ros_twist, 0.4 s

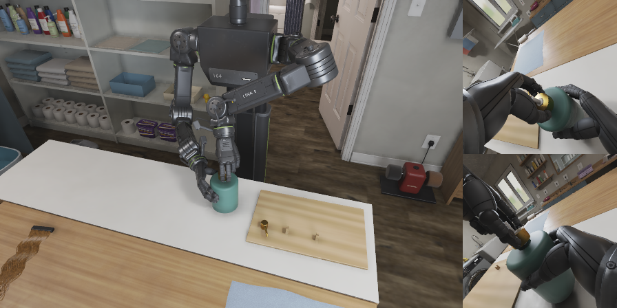R 514 83 78, 11 97 -24, 99 -11 0, 81, tips 12 -8 104, 17 91 103, 3 88 105, -11 89 102, -24 82 88. L 515 88 135, 0 -1 -100, -87 -48 1, 31, tips 12 -18 105, 20 -62 105, 5 -62 105, -8 -34 55, -18 -32 50. Base. Camera 1162 324 755, -75 -24 -62, -30 95 -1

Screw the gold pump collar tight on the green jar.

right_twist: {linear: {x: -0.001, y: 0.001, z: 0.000}, angular: {x: 0.00, y: 0.00, z: 0.00}}
right_gripper: {position: 0.070}
right_thumb: {thumb_x: 0.000, thumb_y: 0.000, thumb_z: 0.000}
right_index: {index_x: 0.000, index_y: 0.000, index_z: 0.000}
right_middle: {middle_x: 0.000, middle_y: 0.000, middle_z: 0.000}
right_ring: {ring_x: 0.001, ring_y: -0.003, ring_z: 0.001}
right_little: {little_x: 0.000, little_y: 0.000, little_z: 0.000}
left_twist: {linear: {x: -0.002, y: 0.000, z: -0.002}, angular: {x: -0.01, y: 0.01, z: -2.00}}
left_gripper: {position: 0.014}
left_thumb: {thumb_x: 0.002, thumb_y: -0.020, thumb_z: -0.007}
left_index: {index_x: -0.002, index_y: 0.012, index_z: -0.002}
left_middle: {middle_x: 0.000, middle_y: 0.008, middle_z: -0.003}
left_ring: {ring_x: -0.002, ring_y: -0.001, ring_z: -0.007}
left_little: {little_x: 0.000, little_y: -0.001, little_z: -0.006}
cmd_vel: {linear: {x: 0.000, y: 0.000}, angular: {z: 0.000}}
